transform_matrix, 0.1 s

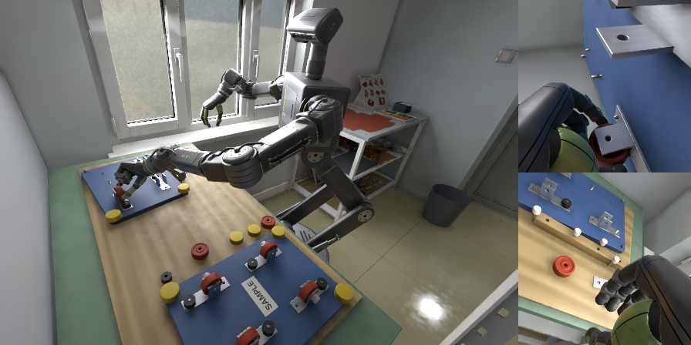R 398 -180 174, -1 1 -100, 94 34 0, 27, tips 15 26 125, 21 67 125, 4 68 125, -12 68 122, -28 70 109. L 700 182 56, 63 46 -63, -59 81 0, 30, tips 15 -16 124, 15 -77 125, 6 -45 63, -10 -43 56, -22 -42 51. Base. Camera 364 882 565, -16 -84 -52, -99 14 8
right matrix: -0.341 0.940 -0.006 0.398 0.940 0.341 0.008 -0.180 0.010 -0.003 -1.000 0.174; gripper: 0.027; thumb: 0.015 0.026 0.125; index: 0.021 0.067 0.125; middle: 0.004 0.068 0.125; ring: -0.012 0.068 0.122; little: -0.028 0.070 0.109
left matrix: -0.513 -0.587 0.626 0.700 -0.369 0.810 0.456 0.182 -0.775 0.003 -0.632 0.056; gripper: 0.030; thumb: 0.015 -0.016 0.124; index: 0.015 -0.077 0.125; middle: 0.006 -0.045 0.063; ring: -0.010 -0.043 0.056; little: -0.022 -0.042 0.051
base: 0.000 0.000 0.000

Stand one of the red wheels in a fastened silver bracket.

right gripper: 0.026; middle: 0.004 0.067 0.125
left matrix: -0.514 -0.587 0.626 0.700 -0.369 0.810 0.456 0.182 -0.775 0.004 -0.632 0.056; gripper: 0.038; thumb: 0.015 -0.010 0.124; index: 0.015 -0.084 0.125; middle: 0.006 -0.044 0.068; ring: -0.010 -0.041 0.060; little: -0.021 -0.040 0.053
